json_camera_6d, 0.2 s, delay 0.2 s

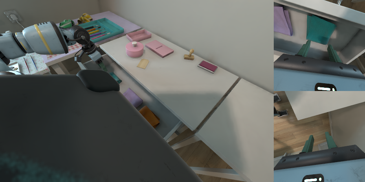R 469 224 184, 14 47 87, 76 -61 21, 40. L -216 -150 635, 23 53 82, -64 -55 54, 58. Base. Head 50 54. Camera 1227, 0 -59 -81
{"right": {"position": [0.469, 0.224, 0.184], "rotation": [-0.633, -0.631, 0.449, 0.761, -0.613, 0.211], "gripper": 0.040}, "left": {"position": [-0.216, -0.150, 0.635], "rotation": [-0.734, 0.644, -0.215, -0.639, -0.550, 0.537], "gripper": 0.058}, "base": [0.000, 0.000, 0.000], "head": [0.871, 0.943]}

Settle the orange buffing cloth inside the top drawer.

{"right": {"position": [0.469, 0.224, 0.185], "rotation": [-0.633, -0.631, 0.449, 0.761, -0.613, 0.211], "gripper": 0.040}, "left": {"position": [-0.205, -0.151, 0.611], "rotation": [-0.747, 0.630, -0.215, -0.636, -0.582, 0.507], "gripper": 0.058}, "base": [0.000, 0.000, 0.000], "head": [0.871, 0.943]}
